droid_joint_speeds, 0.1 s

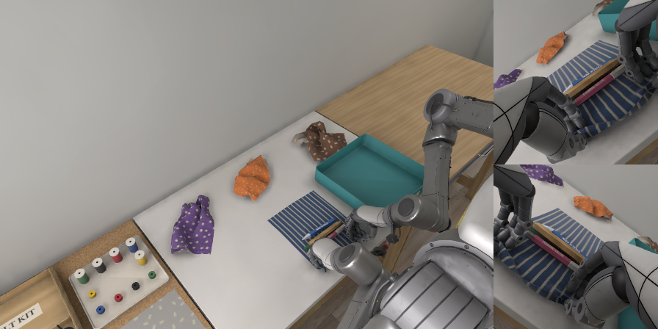R joints 57 41 -123 133 -9 -87 129, 373 -85 815, 3 9 -100, 99 11 4, 10, tips 17 41 133, 25 66 135, 6 67 134, -11 64 131. L joints 5 28 -68 129 -20 -84 68, 372 55 814, 3 -9 -100, -99 11 -4, 8, tips 17 -42 132, 25 -66 135, 6 -66 134, -11 -63 131. Torso joints 791. Base. Camera 46 549 1783, 58 -41 -70, -62 -79 -5

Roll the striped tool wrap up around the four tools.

[0.00, 0.00, 0.00, 0.00, 0.00, 0.00, 0.00, 0.96, 0.005, 0.071, -0.018, -0.005, -0.041, -0.010, 0.000, -0.026, -0.007, 0.000, 0.000, 0.000, 0.00, 0.00, 0.00, 0.00, 0.00, 0.00, 0.00, 0.98, 0.005, -0.070, -0.024, -0.005, 0.042, -0.011, 0.000, 0.020, -0.004, 0.000, 0.000, 0.000, 0.000, 0.000, 0.000, 0.00]
